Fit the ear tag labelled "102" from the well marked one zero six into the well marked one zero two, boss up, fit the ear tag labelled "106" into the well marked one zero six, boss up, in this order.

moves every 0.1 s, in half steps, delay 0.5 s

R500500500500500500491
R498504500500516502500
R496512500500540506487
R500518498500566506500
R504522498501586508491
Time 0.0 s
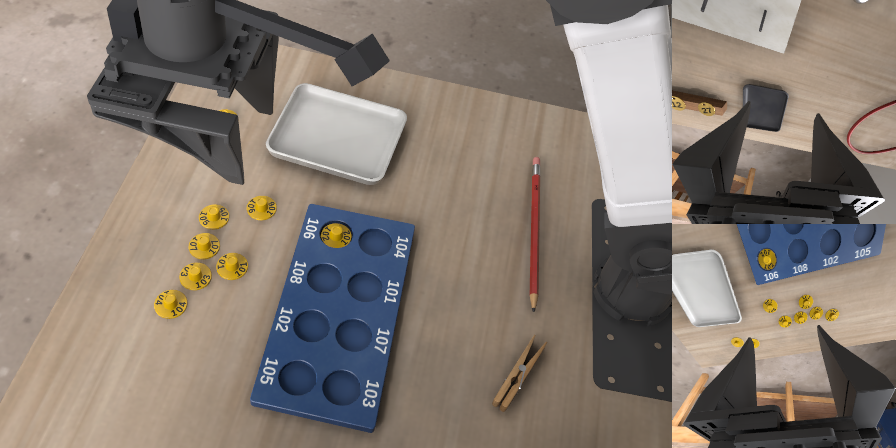C554 R489620355499600500481499402075 L462620209499600501483501401075

R508524497501598508500
R510526499500604506491
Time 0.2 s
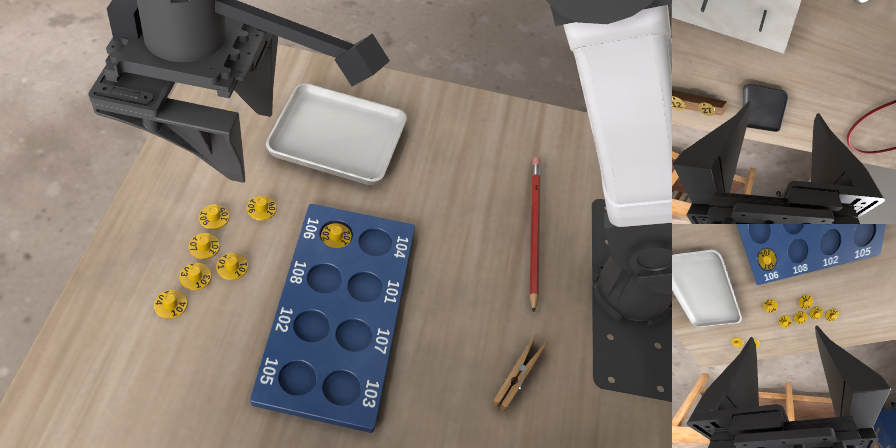C554 R489620355499600500481499402066 L462620209499600501483501401075

R510528499500606506500
R508528501500606506491
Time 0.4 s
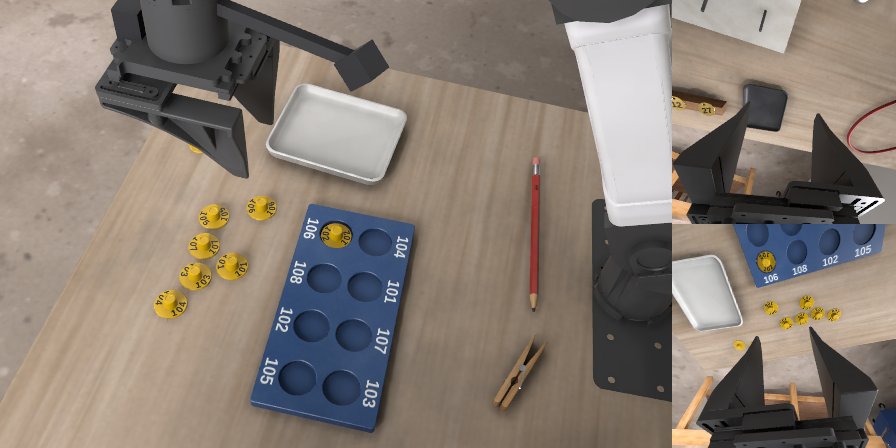C554 R490621355499600500474499403058 L462620209499600501483501401075

R510530501502606506500
R510530503502608506491
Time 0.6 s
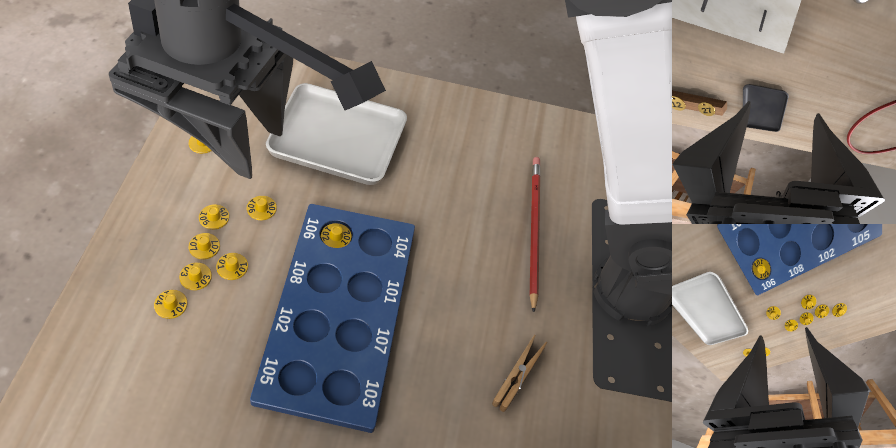C554 R491623355499600500457499410049 L462620209499600501483501401075

R510528503502608506500
R510528505502608506500
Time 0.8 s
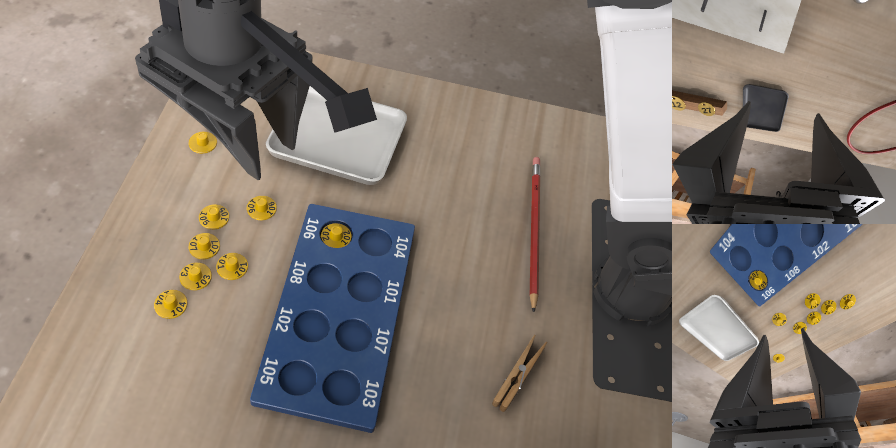C554 R494625355499600500437499422040 L462620209499600501483501401075

R514528505502604504500
R520528505502596504500
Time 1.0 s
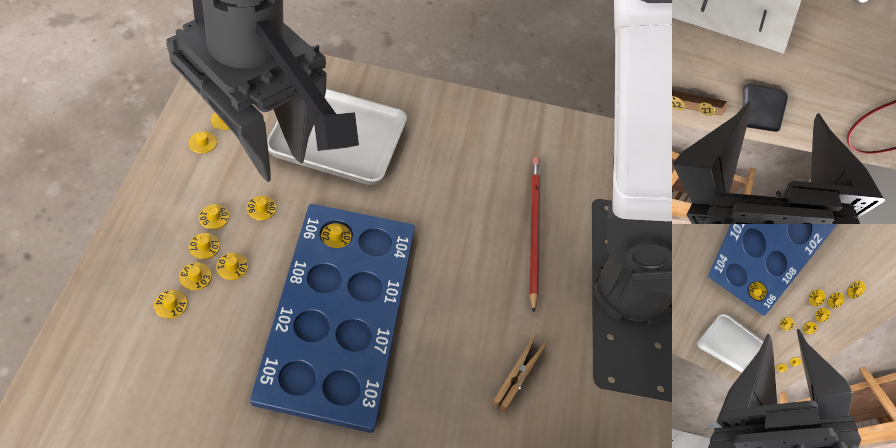C554 R496627354499600500421499439031 L462620209499600501483501401075

R520524503502576502500
R516520503502552502500
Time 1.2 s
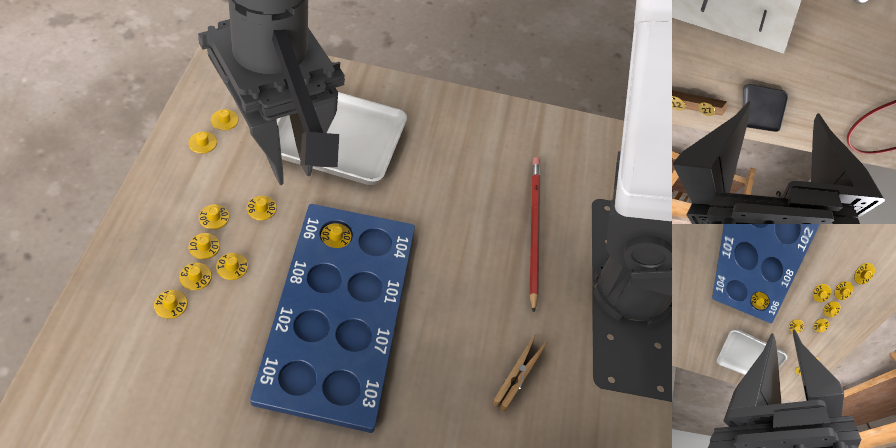C554 R498629354500600500409500459022 L462620209499600501483501401075

R506514504502532502500
R500508504
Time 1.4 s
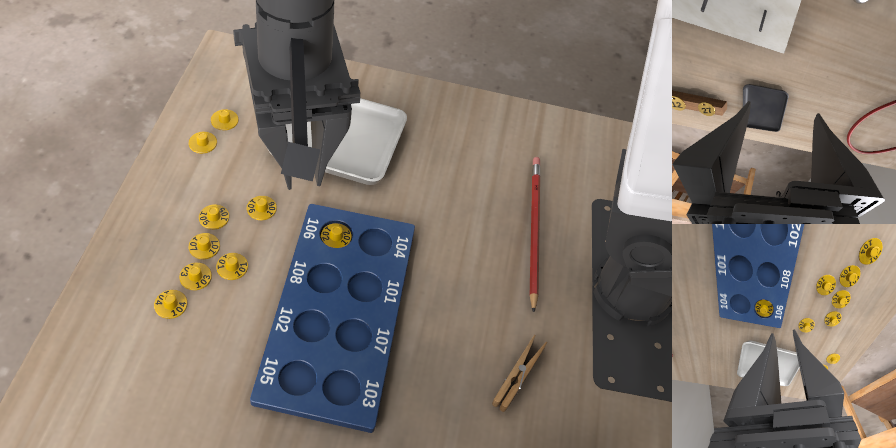C554 R501631354500600500402500482022 L462620209499600501483501401075

hold
hold
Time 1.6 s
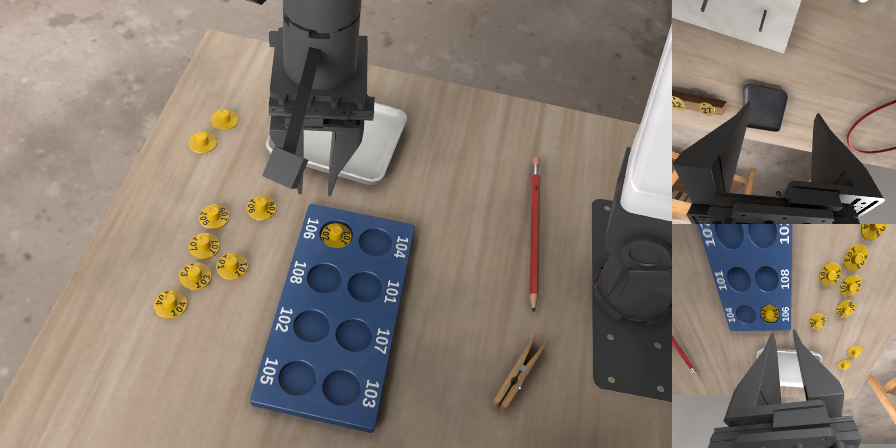C554 R503634354500600500400500504022 L462620209499600501483501401075

R494502504
R490508507504500506500
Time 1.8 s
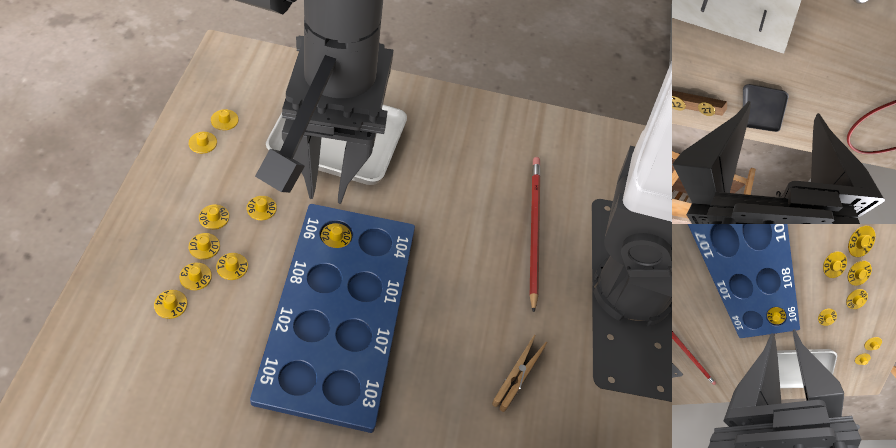C554 R505635354501600500401501516022 L462620209499600501483501401075

R486516507507496510500
R490528503507492510500
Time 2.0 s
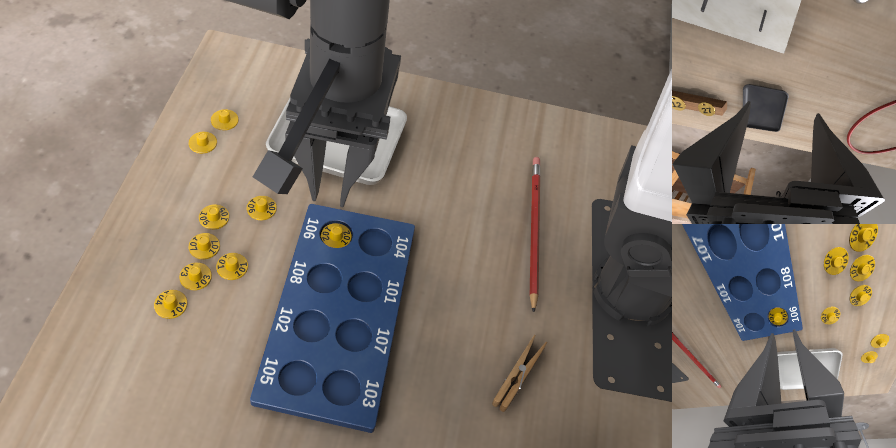C554 R506636354501600500402501520022 L462620209499600501483501401075

R496538498509488507500
R502542494506486504500
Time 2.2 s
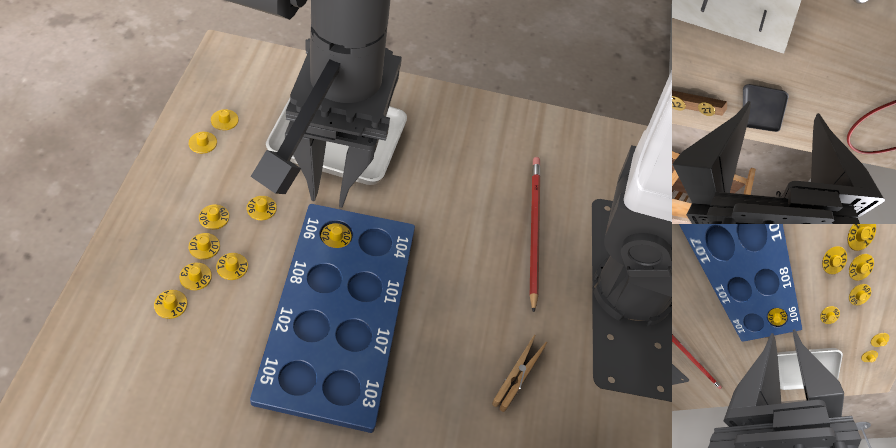C554 R505636354501600500402501521022 L462620209499600501483501401075

R504540494
R502534498504490502500
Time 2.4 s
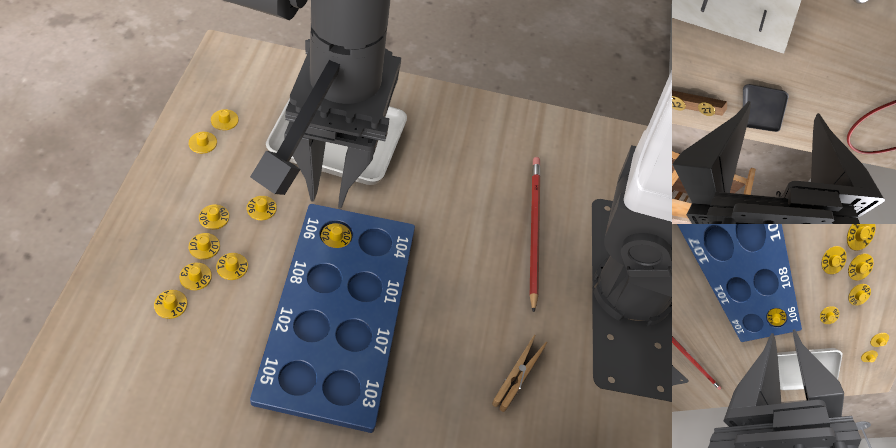C554 R505636354501600501402501521022 L462620209499600501483501401075

R502530502
R500524502502494500500
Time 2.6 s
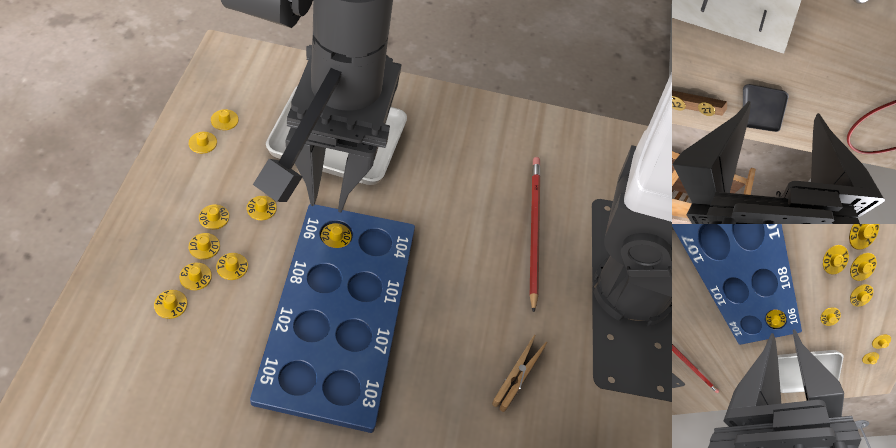C554 R505639354499600502402499520022 L462620209499600501483501401075

R500516502
R498510502
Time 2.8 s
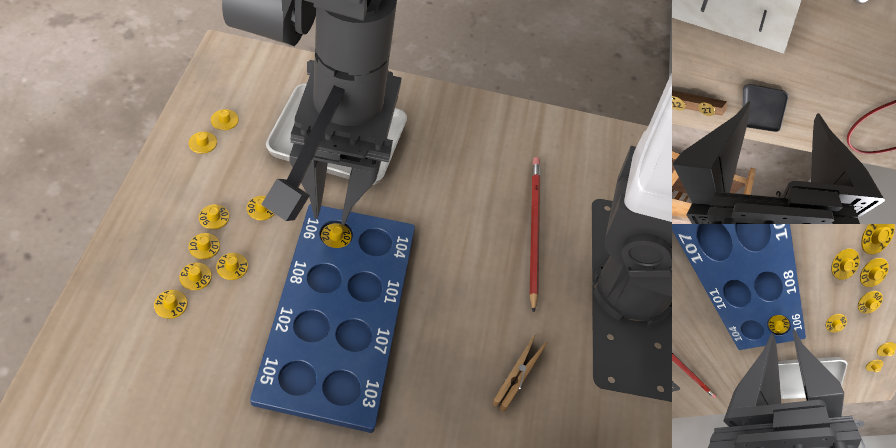C554 R506642352500600502401499517022 L462620209499600501483501401075

R498506502
hold
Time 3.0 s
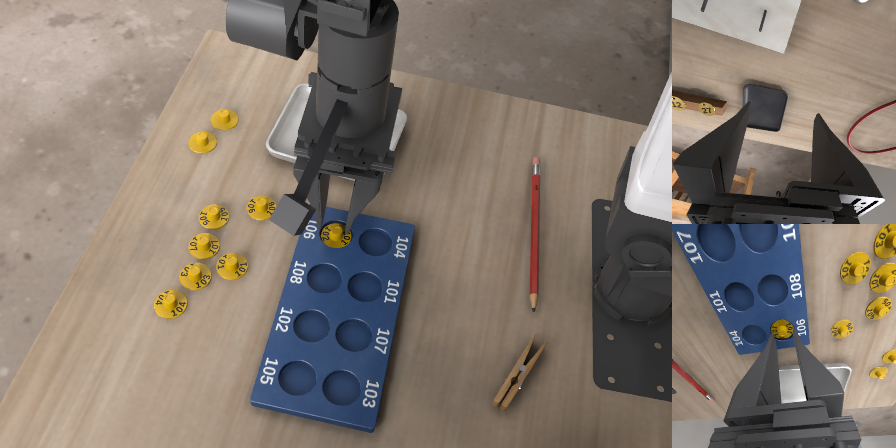C554 R507644352500600503401500515022 L462620209499600501483501401075

hold
R498504502502498500478
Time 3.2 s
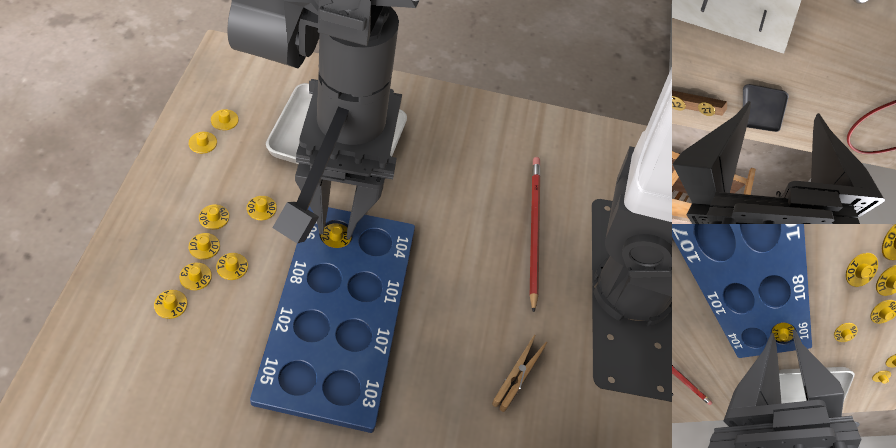C554 R508646352500600503401500514022 L462620209499600501483501401075

hold
hold
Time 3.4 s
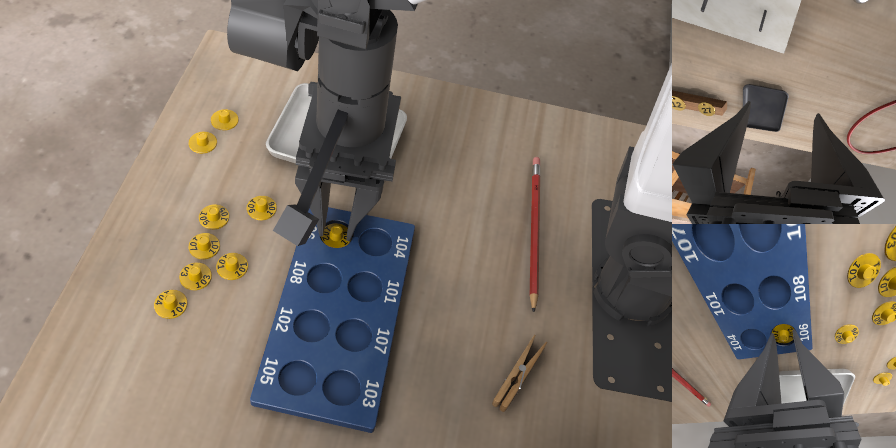C554 R508647352500600503401500514022 L462620209499600501483501401075

R500502502
R500500502
R500492502502500504500
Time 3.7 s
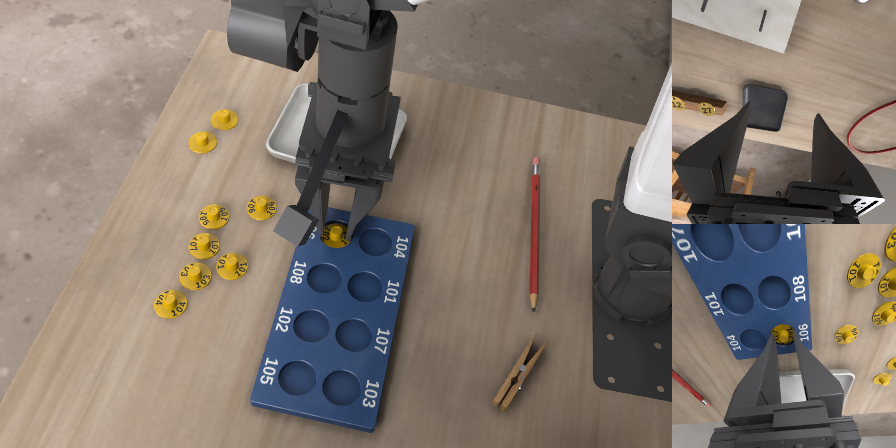C554 R507647352500600503401500514022 L462620209499600501483501401075

R498480500502498506500
R499464492502494506500
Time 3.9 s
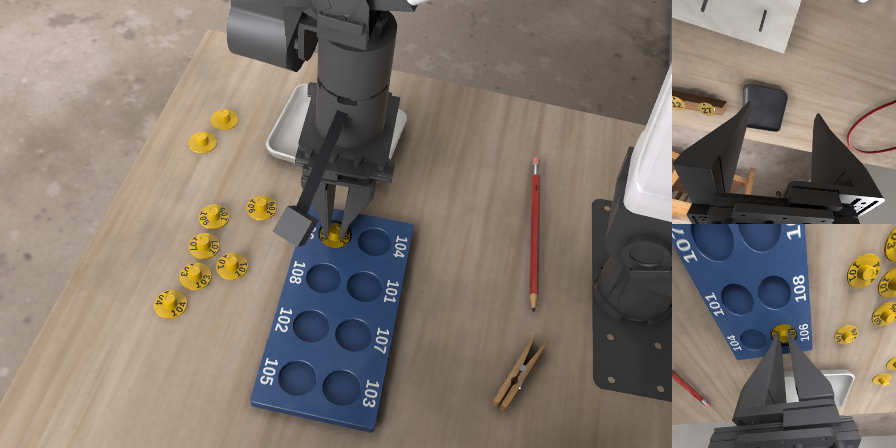C554 R507647352500600503401499514011 L462620209499600501483501401075

R498454478502490502500
R495460452502478498500
R493472426500470494500
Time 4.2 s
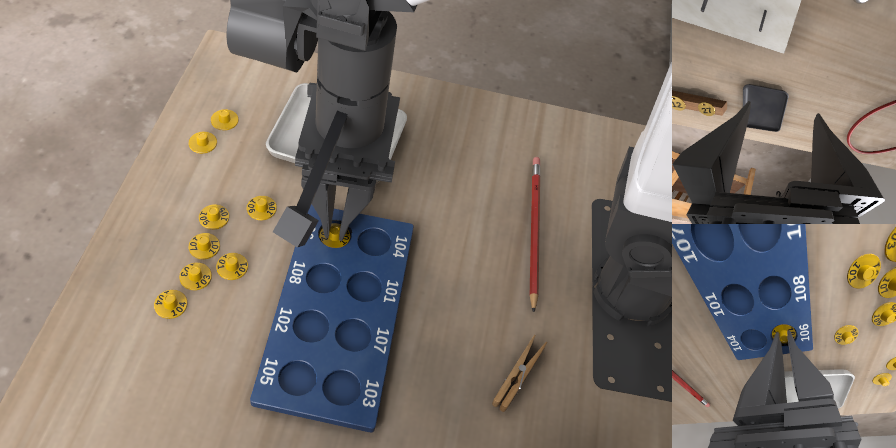C554 R507647352500600503401500513010 L462620209499600501483501401075

R492486412499466492500
R488494413499466492500
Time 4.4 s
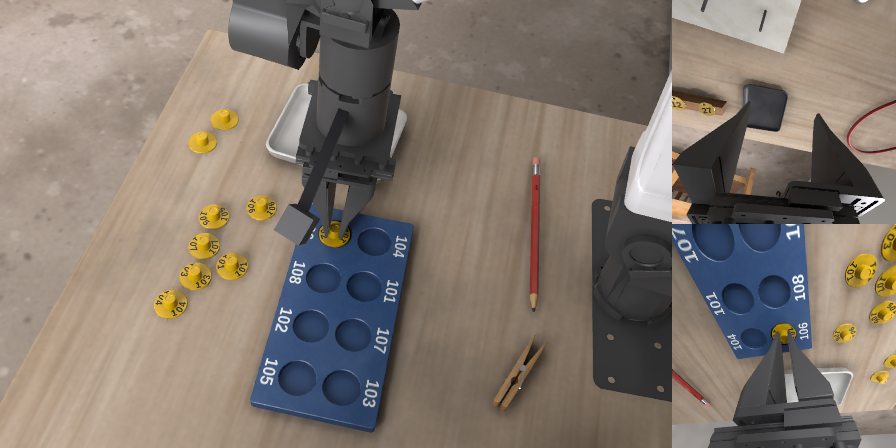C554 R507645352498600504401498513010 L462620209499600501483501401075

R484502419502470496500
R483508433502476498500
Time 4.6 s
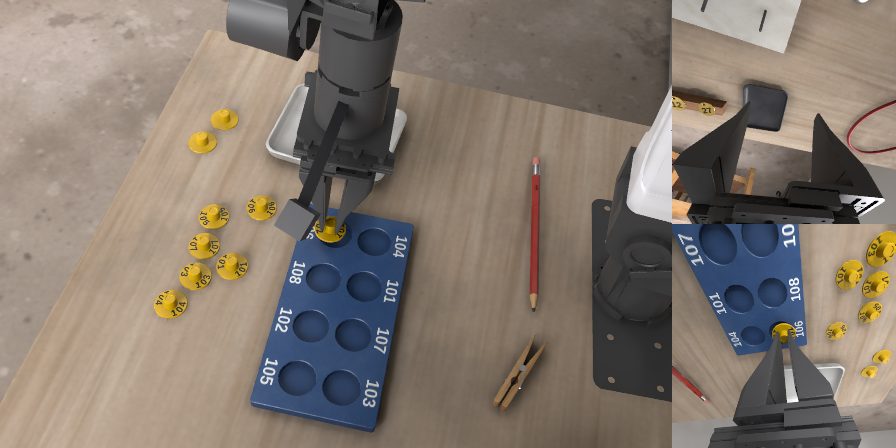C554 R506643351496600504401495512010 L462620209499600501483501401075

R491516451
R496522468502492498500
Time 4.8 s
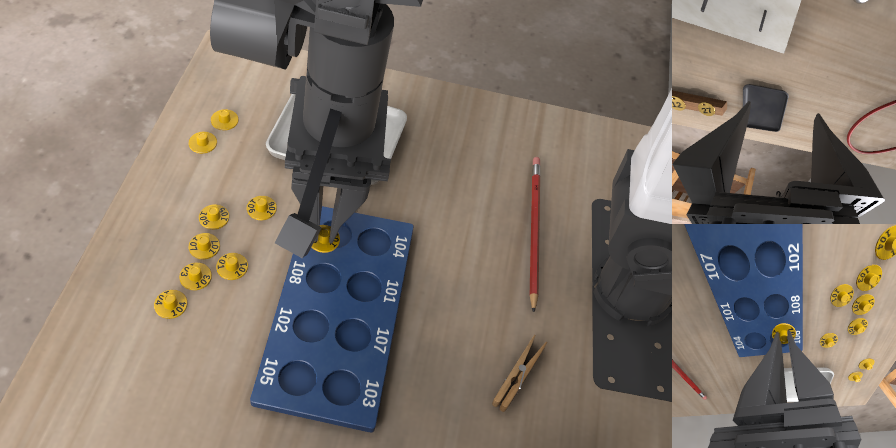C554 R504640345496600504400496502010 L462620209499600501483501401075

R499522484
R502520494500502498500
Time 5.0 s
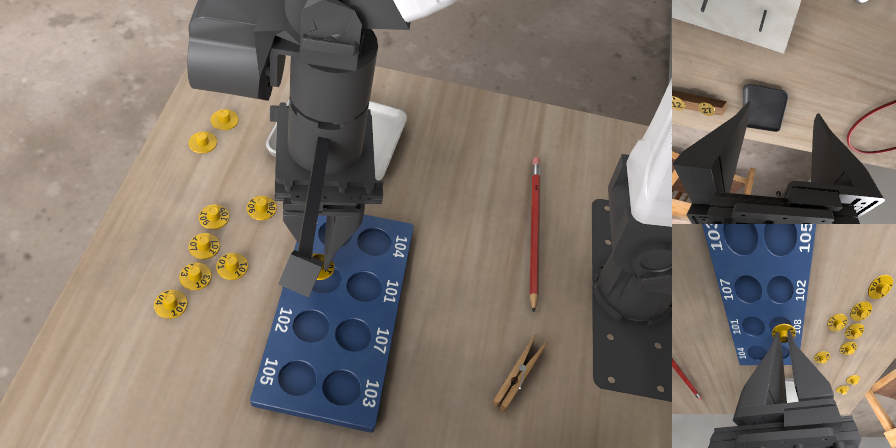C554 R503639338497600503400497492010 L462620209499600501483501401075

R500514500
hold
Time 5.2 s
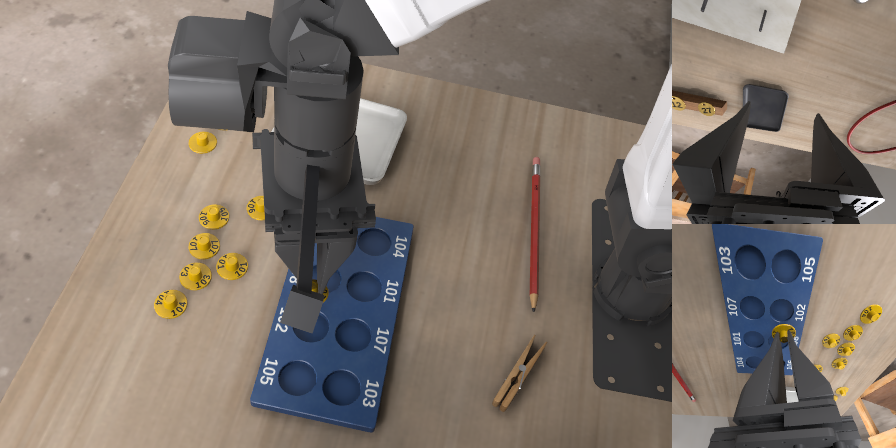C554 R502640333497600503401497486010 L462620209499600501483501401075

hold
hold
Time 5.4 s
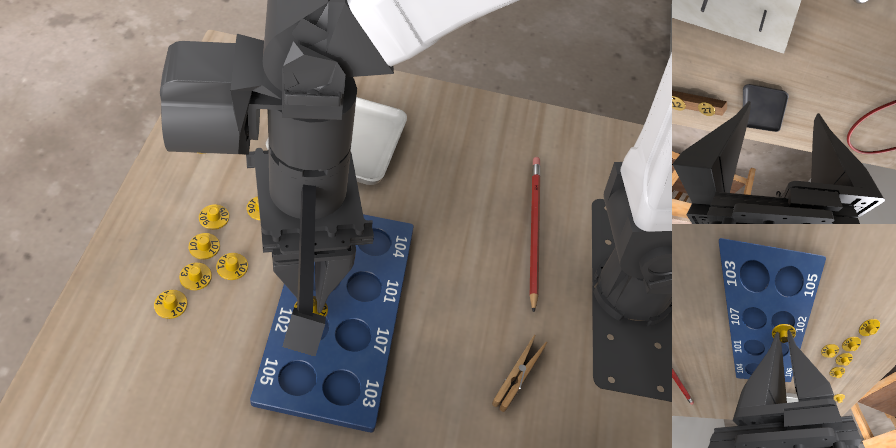C554 R502641329498600503402499482010 L462620209499600501483501401075

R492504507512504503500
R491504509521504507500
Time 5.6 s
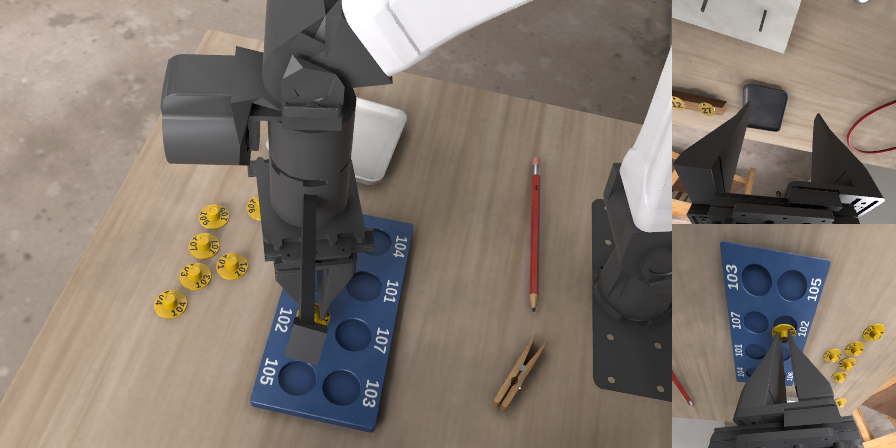C554 R503643329499600503402500482010 L462620209499600501483501401075

R491504509529504508500
R490504505529504510500
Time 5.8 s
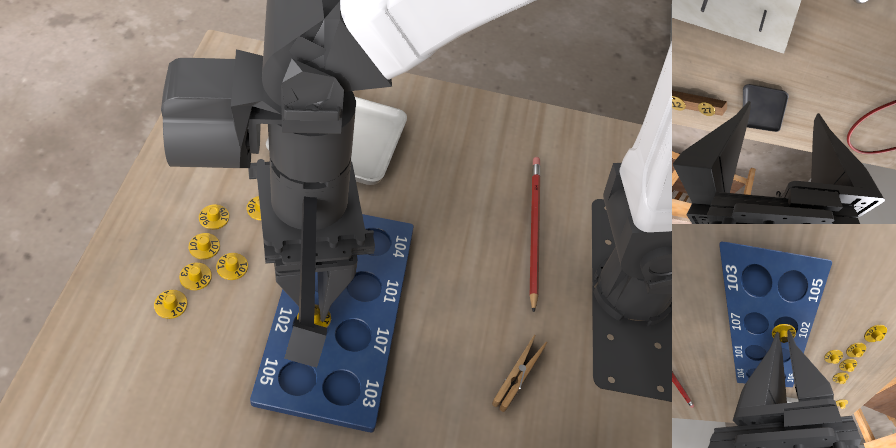C554 R503643329499600503402500482010 L462620209499600501483501401075

R492502503525504510500
R494500500521504509500
R494500502
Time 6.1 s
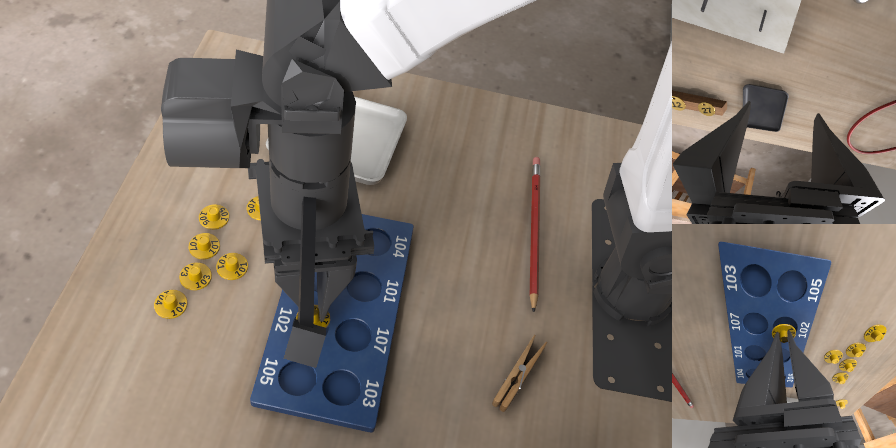C554 R503643329499600504402500482010 L462620209499600501483501401075

hold
hold
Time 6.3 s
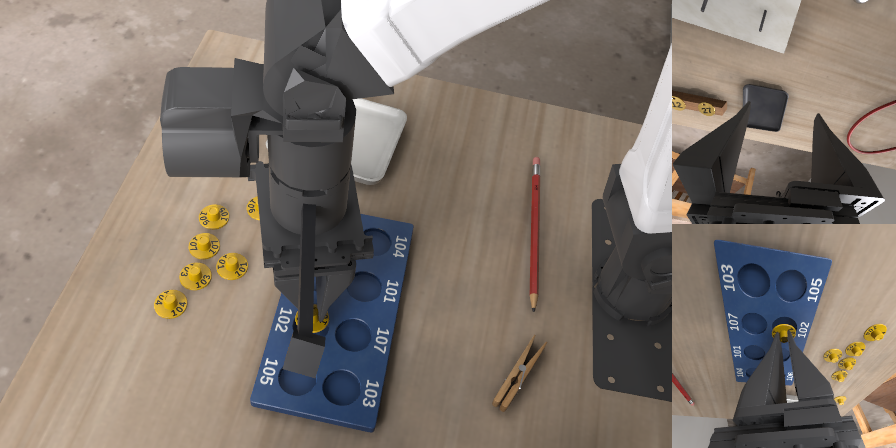C554 R502644329498600509402500482010 L462620209499600501483501401075

hold
hold
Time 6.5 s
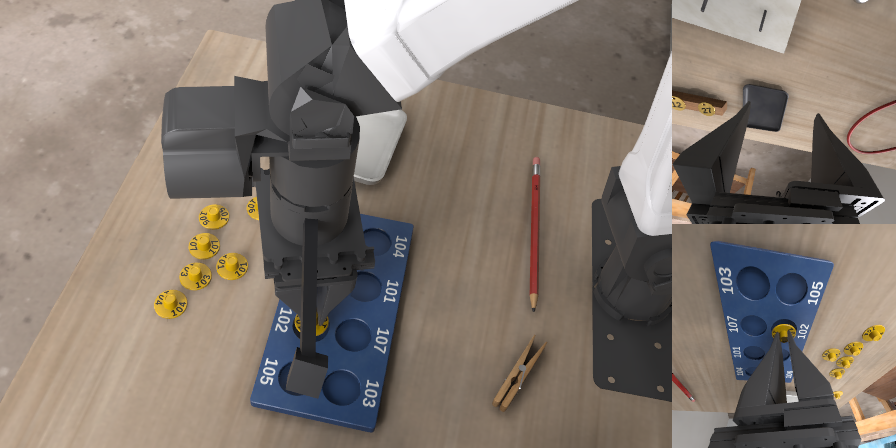C554 R502644328496599515402499481010 L462620209499600501483501401075

hold
R494502504
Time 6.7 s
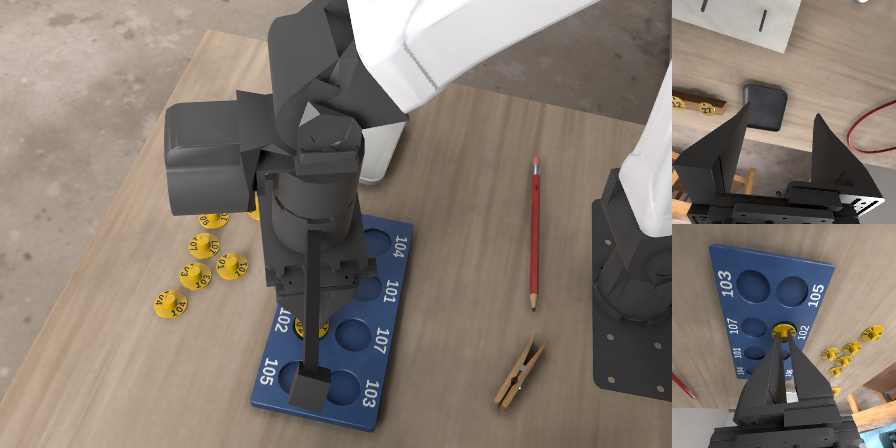C554 R502644328495598519402499481010 L462620209499600501483501401075

R494506506
R494506504502504500500
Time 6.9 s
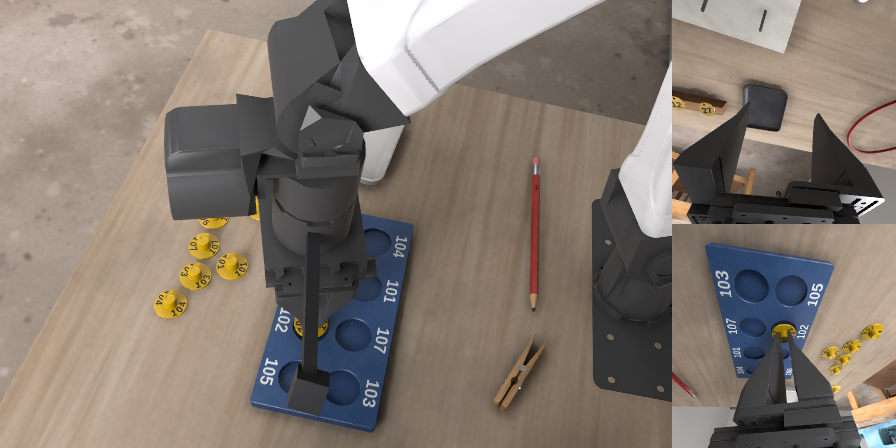C554 R502644328495598520402499482010 L462620209499600501483501401075

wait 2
R494500502500502502500
hold
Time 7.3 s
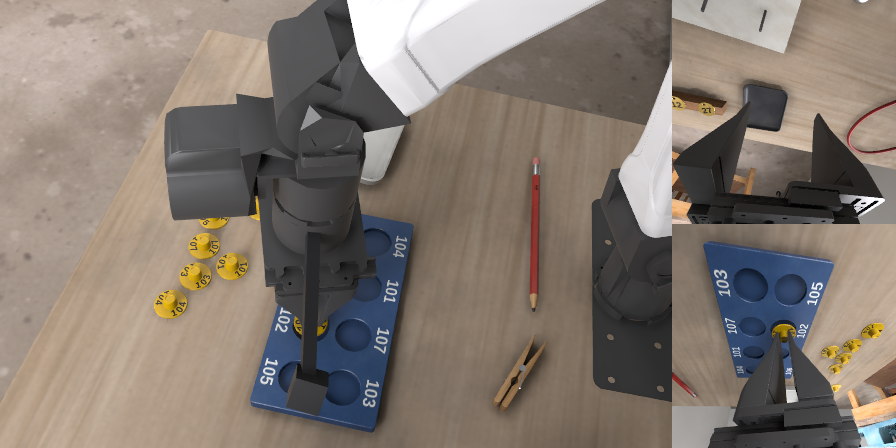C554 R502644329495598521402499482010 L462620209499600501483501401075

R496500502
hold
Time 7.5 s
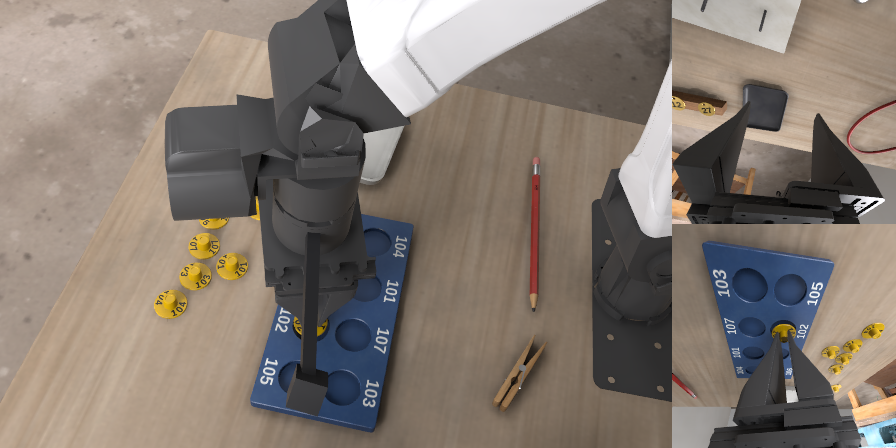C554 R502644329495598521402499483010 L462620209499600501483501401075

hold
R500502498502500500500
